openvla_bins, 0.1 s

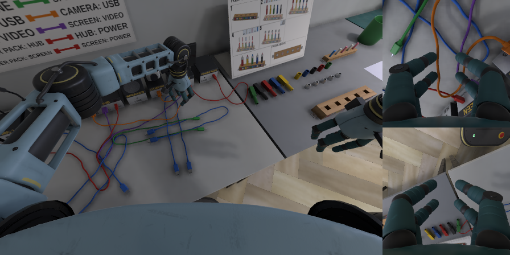R 369 40 414, 0 50 87, -100 0 0, 27, tips 19 -21 131, 19 21 131, -19 21 131, -19 -21 131. L -46 -128 665, 0 50 87, -80 -52 30, 28, tips 18 22 131, 19 -22 131, -19 -22 131, -19 24 131. Base. Head 0 60. Camera 569, 0 -50 -87

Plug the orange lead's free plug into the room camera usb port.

128 128 128 128 128 128 62 128 128 128 128 128 128 128 128 128 128 128 128 127 133 119 128 128 128 62 128 128 128 128 128 128 128 128 128 128 126 128 128 128 128 128 128
